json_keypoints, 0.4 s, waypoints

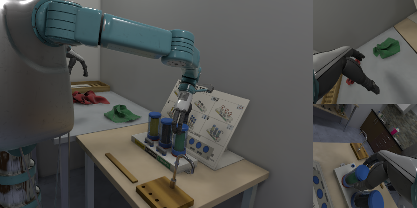R 423 -402 144, 0 0 -100, -99 -14 0, 62, tips 15 8 125, 21 85 126, 4 85 126. L 459 237 246, 0 0 -100, -100 0 0, 96, tips 15 12 123, 21 -106 124, 4 -106 125. Base. Camera -364 -775 480, 81 51 -28, 55 -83 7
{"right": {"points": [423.5, -402.7, 263.6, 464.1, -396.6, 143.6, 382.8, -408.0, 143.6], "thumb": [15.3, 8.1, 124.6], "index": [21.3, 85.4, 125.6], "middle": [4.3, 85.2, 125.6]}, "left": {"points": [458.8, 237.2, 366.5, 400.8, 237.1, 246.5, 516.8, 237.2, 246.5], "thumb": [15.2, 12.0, 123.1], "index": [21.2, -105.7, 124.2], "middle": [4.1, -106.2, 125.3]}, "base": [0.0, 0.0, 0.000]}

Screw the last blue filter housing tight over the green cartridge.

{"right": {"points": [423.5, -402.7, 263.6, 462.9, -396.1, 143.6, 384.0, -408.5, 143.6], "thumb": [15.3, 10.2, 124.6], "index": [21.3, 83.3, 125.6], "middle": [4.3, 82.2, 125.6]}, "left": {"points": [459.0, 237.3, 366.4, 401.0, 237.1, 246.4, 517.0, 237.1, 246.4]}}
